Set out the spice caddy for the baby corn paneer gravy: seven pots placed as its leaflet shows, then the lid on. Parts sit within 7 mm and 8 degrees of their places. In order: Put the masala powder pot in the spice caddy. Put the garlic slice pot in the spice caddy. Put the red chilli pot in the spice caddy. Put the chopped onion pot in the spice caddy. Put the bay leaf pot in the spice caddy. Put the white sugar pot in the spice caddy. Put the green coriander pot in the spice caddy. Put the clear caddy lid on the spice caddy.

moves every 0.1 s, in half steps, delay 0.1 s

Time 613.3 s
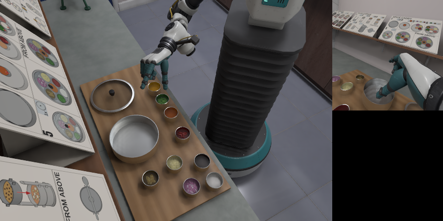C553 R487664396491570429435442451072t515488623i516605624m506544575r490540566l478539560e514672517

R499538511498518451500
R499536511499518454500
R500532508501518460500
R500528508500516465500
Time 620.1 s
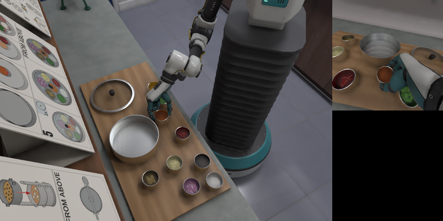C553 R490710399515588455405500469035t515511624i515578625m506544571r490540563l479539557e538687501

R502454499500498500500m500500497l501500498
R499424496500490500500m500500497r500500497l500500498
R490410488500482500500
R469424465501470502500m501500497r500501497l500500498
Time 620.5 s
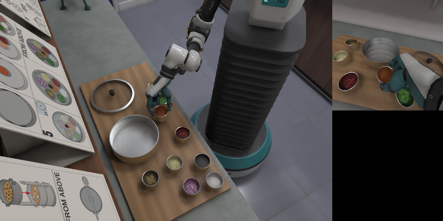C553 R490700399517588456406500466034t515512624i515579625m506544567r490540560l479540554e535686500

R447454443502462501500
R433482428502458499500m500500497r500501498l500501498
R429494423500458500500
R430502427498462501500
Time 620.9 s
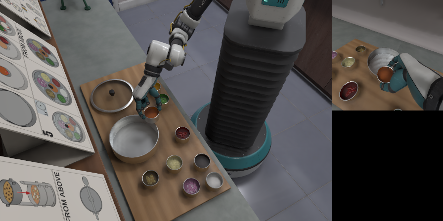C553 R480693388527589462418501443034t515512624i515579625m507544564r490541557l478540552e515678494

R436502432498466501500m500501499r500501499l500501499
R444502439498474501500
R456500451498480501500
R475498472t502515499r499501499
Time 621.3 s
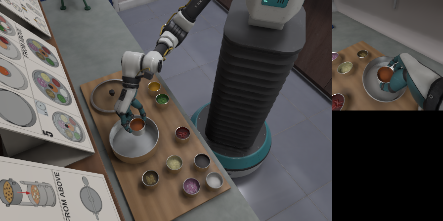C553 R468694376534588468431500427035t515512624i515579625m506545563r490542556l478541551e506672480

hold
R502498499
hold
hold
